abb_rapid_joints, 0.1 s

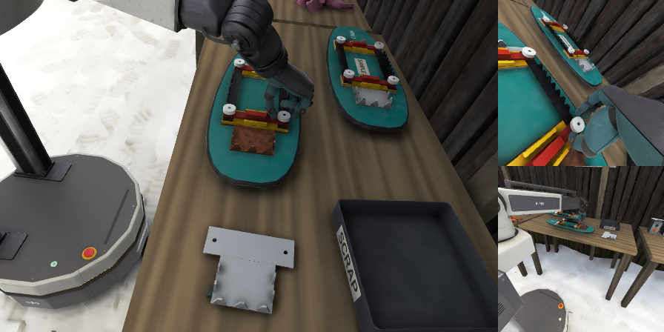R joints 15 84 162 25 -56 -45, 763 -107 923, -1 1 -100, 93 36 -1, 32, tips 15 24 122, 23 71 123, 6 71 123, -8 30 74, -18 32 65. Torso joints 693. Base. Camera 684 -661 1338, 3 68 -73, 99 7 10
MoveAbsJ [14.8,83.8,162.2,25.3,-55.9,-44.6], vmax, fine, tool0;
g_MoveTo 32.0;
Set_thumb [14.9,23.9,121.9];
Set_index [23.4,70.9,123.4];
Set_middle [6.1,71.1,123.3];
Set_ring [-8.2,29.6,73.6];
Set_little [-17.8,31.6,65.4];
Set_torso [693.4];
Set_base [0.0,0.0,0.0];

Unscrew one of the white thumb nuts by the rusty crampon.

MoveAbsJ [10.4,83.5,136.8,4.0,-46.9,-6.7], vmax, fine, tool0;
g_MoveTo 31.5;
Set_thumb [14.8,23.7,121.9];
Set_index [23.4,70.7,123.4];
Set_middle [6.0,71.2,123.3];
Set_ring [-8.3,30.3,75.9];
Set_little [-17.8,32.4,67.2];
